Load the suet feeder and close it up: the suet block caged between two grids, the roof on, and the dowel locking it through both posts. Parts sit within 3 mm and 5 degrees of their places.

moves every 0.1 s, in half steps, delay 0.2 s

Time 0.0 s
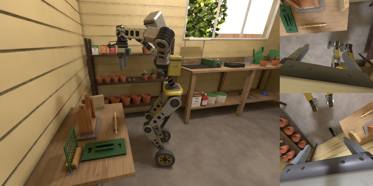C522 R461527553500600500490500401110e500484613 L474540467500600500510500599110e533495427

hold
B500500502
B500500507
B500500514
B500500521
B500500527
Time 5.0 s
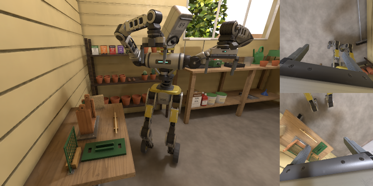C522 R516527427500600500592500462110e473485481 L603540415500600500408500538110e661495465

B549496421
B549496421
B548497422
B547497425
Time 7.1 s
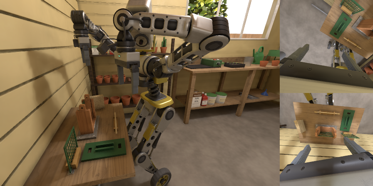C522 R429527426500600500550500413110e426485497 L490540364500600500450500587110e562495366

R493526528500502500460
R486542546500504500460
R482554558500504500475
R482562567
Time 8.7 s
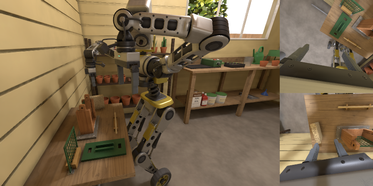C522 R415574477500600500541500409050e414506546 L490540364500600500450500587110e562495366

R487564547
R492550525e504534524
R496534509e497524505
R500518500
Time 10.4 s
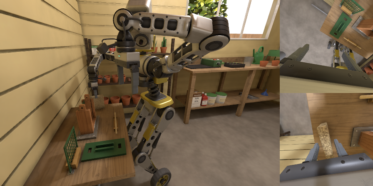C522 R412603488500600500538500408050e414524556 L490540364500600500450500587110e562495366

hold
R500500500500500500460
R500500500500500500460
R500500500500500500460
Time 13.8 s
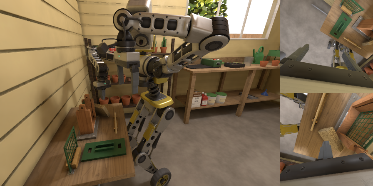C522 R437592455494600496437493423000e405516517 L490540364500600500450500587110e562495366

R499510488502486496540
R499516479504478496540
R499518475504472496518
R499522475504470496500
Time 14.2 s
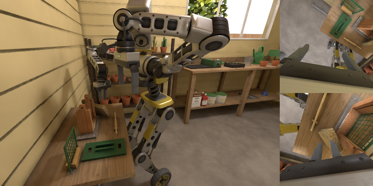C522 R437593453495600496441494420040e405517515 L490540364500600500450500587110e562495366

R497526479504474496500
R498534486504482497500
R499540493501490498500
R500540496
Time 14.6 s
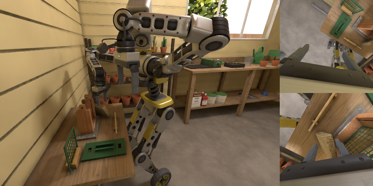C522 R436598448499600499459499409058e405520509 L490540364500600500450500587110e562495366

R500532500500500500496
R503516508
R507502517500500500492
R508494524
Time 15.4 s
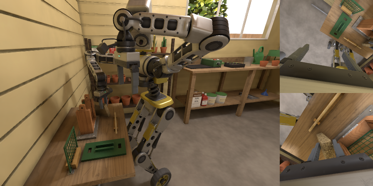C522 R438606452500600500463500407041e404525510 L490540364500600500450500587110e562495366

R489498530
R479498525
R469498522
R471498517
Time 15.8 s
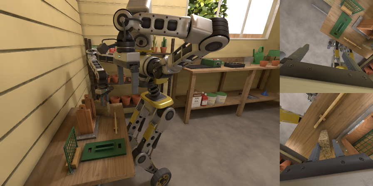C522 R438605459500600500463500407038e404523517 L490540364500600500450500587110e562495366

R479498510
R489500504
hold
hold
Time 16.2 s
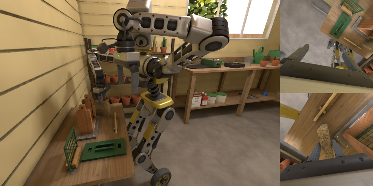C522 R432604463500600500463500407038e404523524 L490540364500600500450500587110e562495366

R500500500500500500462
hold
hold
hold
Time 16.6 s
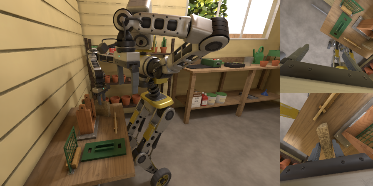C522 R431604463500600500463500407029e404523524 L490540364500600500450500587110e562495366

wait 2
R502482496500504500500 L510516498500496500460
R504464491500508500500 L522534496500490500460
R510456476498518504500 L536554491500482500460
R513460464498528504500 L542570488500476500460
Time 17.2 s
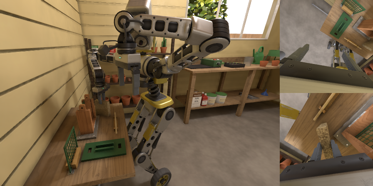C522 R432602462500600500461500408030e404523524 L492542364500600500448500586096e563496365

R514472462496530503500 L539574488500476500460
R514484467496526503500 L531570491500478500500e537556498
R513490469498526504500 L526568493500476500500e535504520
R514490462498532504500 L521572493500470500500e528480525
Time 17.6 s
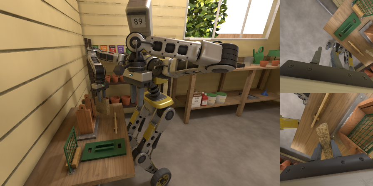C522 R434595455498600499444498417030e405519519 L500557362499600500435499576030e570513361

R517490457496536503500 L513578493500464500500e513488513
R518488455496536503500 L496572494502462501500
R520488456496536503500 L479562496502464501500
R520488456496536504500 L458550499500464500500
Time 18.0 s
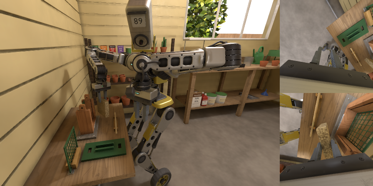C522 R437593448495600498428495431030e406517509 L503571360499600500421499561030e575513365

R516488459496536504500 L444538501499466502500
R513490464498530504500 L438526503499470502500e437648455
R511492470499526502500 L439514505500474500500e426642470
R508494470497524501500 L432508506500476500500e411610480
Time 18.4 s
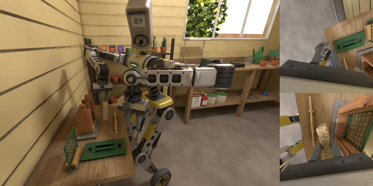C522 R441591439492600497412491453030e409515498 L495583360499600500407499538030e568527357

R501496467496526503500 L418504508500476500500e398576485
R493502465498526504500 L401498511499474502500e388544486
R481506475499516502500 L394494512499474502500e386514490
R476508490 L395494512500474500500e394492494
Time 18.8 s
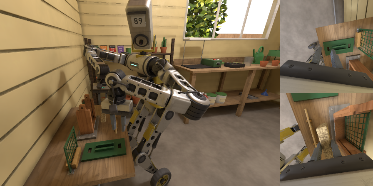C522 R443590431489599498404489474030e411514491 L477585361498600500401498517030e549552352

R481506497 L395494512499474502500e403478498
R492502498 L396494511501474503500e409472503
L397494509501474503500e408464510
L397496509501476503500e410478520
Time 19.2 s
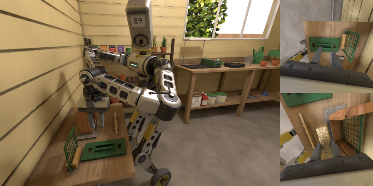C522 R439592428489599498403489479030e412516490 L454584364498600499400498496030e525552350

L404502503501482503500e418488526
L419510497501488503500e430496528
L441512493
L465512494
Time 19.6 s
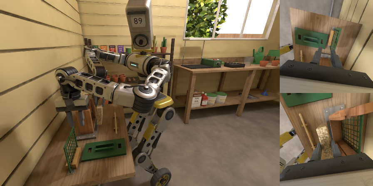C522 R439592428489599498403489478030e412516490 L433583365498600499402498480030e505546355

L482508496
L492504498
hold
L500500500500500500500
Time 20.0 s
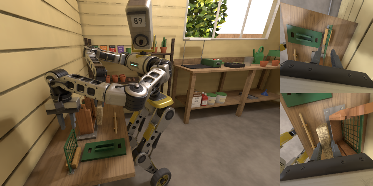C522 R439592428489599498403489478030e412516490 L426585364498600500402497479030e497546358

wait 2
R484500496
R468502493
R457504492
R453504490e496502507
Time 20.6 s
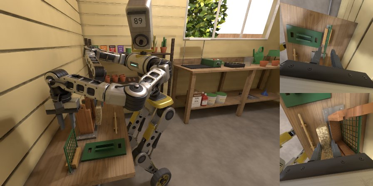C522 R436592427489599498403489478030e411516490 L426585364497600500402497479030e497546358

R453504490
R456504489
R466506492
R473508496
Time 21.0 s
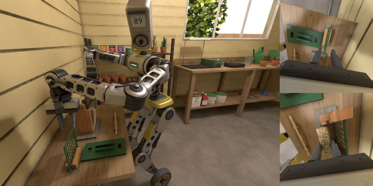C522 R426594425489599498403489478030e410517492 L426585364497600500402497479030e497546358

R486510497
R494510499
R498506499
hold
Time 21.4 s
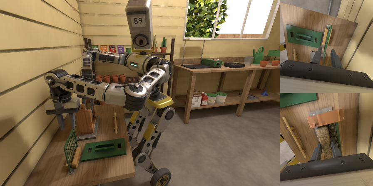C522 R422596424489599498403489478030e410520492 L425585364497600500402497479030e497546358

hold
R500502500500502500510
R500502500500502500504
R500496500 L500510500
R500488500 L498526499500498500500
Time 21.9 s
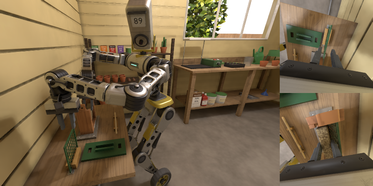C522 R421596424489599498403489479034e410520492 L426585364497600500402497479030e497546358

R500480500 L499538497501498498500
R498476499 L498544499
R500468500 L498538499
R502456501 L500530500
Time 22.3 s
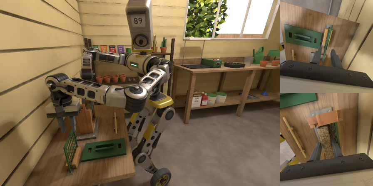C522 R421594424489599498403489479034e410519492 L425590364498600500402498478030e497548359

R516464517500500500496 L500518500500500500470
R540498545502500496500 L500508500
R557528564501500494500
R563544570501500494500
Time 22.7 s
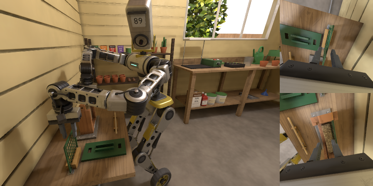C522 R423587426489599498403489479033e410515494 L425597363498600500402498478019e497551359

R566550569501500494500e491512522
R566552569504500493500e491514518
R563550570504500493500e493518514
R563550570501500494500e491524513
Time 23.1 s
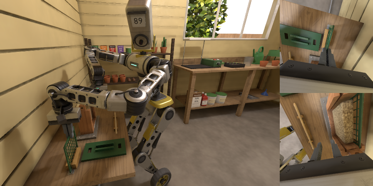C522 R436595440493600498402493479030e407517501 L425597363498600500402498478003e497551359

R560552564501500494500e493530505
R553556556501500494500
R538552541
R517540520501500498500
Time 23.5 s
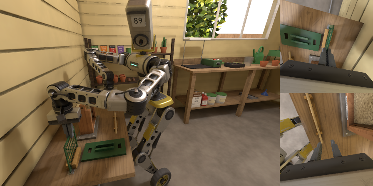C522 R450606455498600499402498479030e406522503 L425597363498600500402498478003e497551359

R504526504
R500514500
R498506499
hold
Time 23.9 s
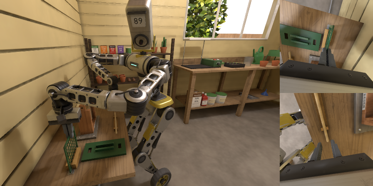C522 R455615460500600500402500479030e405529502 L425597363498600500402498478003e497552359

hold
hold
L500482500
L502460501
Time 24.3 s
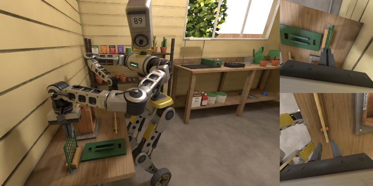C522 R455616460500600500402500479030e405529502 L425597363498600500402498478003e497552359

L502432501
L501414503
L502404514e488444496
L503400526e491424496
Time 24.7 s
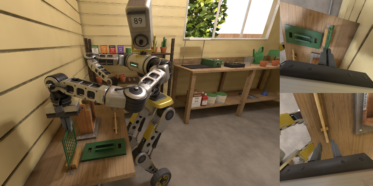C522 R455616460500600500402500479030e405529502 L425587363498600500402498478003e497548359

Re500500500 L504400533e494414499
L503404539e496414504
L503406544e492416512
L503408548e493412519
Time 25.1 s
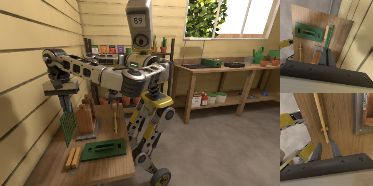C522 R455616460500600500402500479030e405529502 L426565369498600500402498478003e495533358

L503416557501500498500e494412526
L504428569e494418530
L504446585e491436531
L506466595e485458530
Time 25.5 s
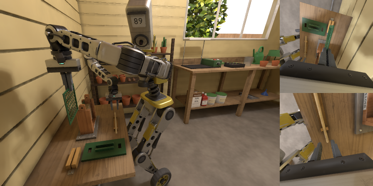C522 R455616460500600500402500479030e405529502 L426548379499600500402499478003e494514362

L506486599
L506498604
L506508604
L505516601501500498500
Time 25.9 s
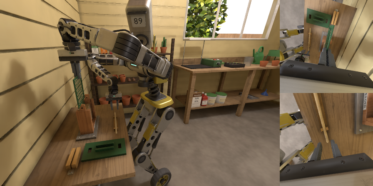C522 R455616460500600500402500479030e405529502 L428540402499600500402499478003e490504369

L500526594
L493536581
L480538548
L472536515
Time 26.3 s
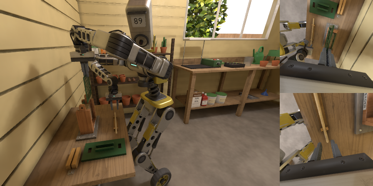C522 R455616460500600500402500479030e405529502 L428544423500600500402500478003e483503376

L478528500
L487520498e493504505
L494516499
L498516499
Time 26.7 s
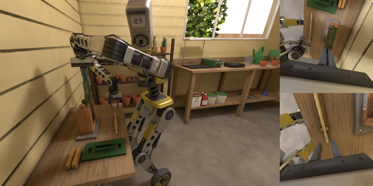C522 R455616460500600500402500479030e405529502 L424551427500600501402500478003e478507380

hold
hold
hold
L501506498498502499500
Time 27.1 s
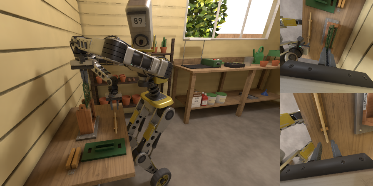C522 R455616460500600500402500479030e405529502 L423554427500600501402500478003e477508380

L500512496
L501516498
L500518500
L500524500
L501534498
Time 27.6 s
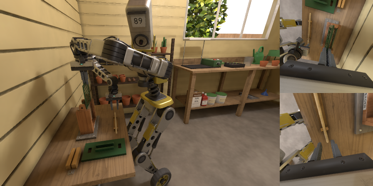C522 R455616460500600500402500479030e405529502 L423556427500600500402500479003e477509380

L501548498
L500564500498500499500
L500572500
L500572500e496526496
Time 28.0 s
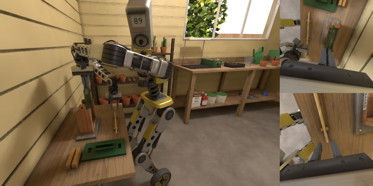C522 R455616460500600500402500479030e405529502 L423564427500600500402500479003e476512379

L500570500
L500568500
L500556500
L500540500
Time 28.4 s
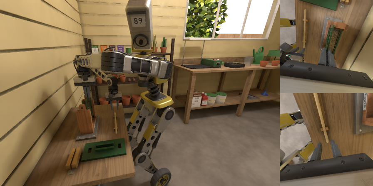C522 R455616460500600500402500479030e405529502 L423580427501600499402500479003e475519378

L500530500
L500522500
L500510500
hold
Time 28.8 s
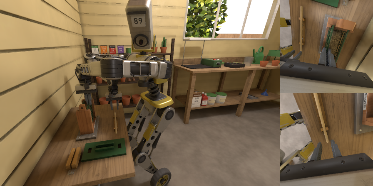C522 R455616460500600500402500479030e405529502 L423590427501600499402500479003e474525378

hold
L500502500500500500517
hold
hold
hold
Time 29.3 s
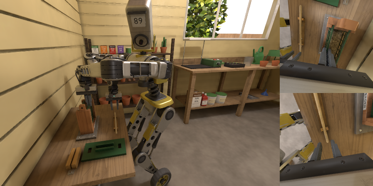C522 R455616460500600500402500479030e405529502 L423591427500600499402500479004e474525378

L500488500
L503470499
L512458490500510500540
L528460476500522500540
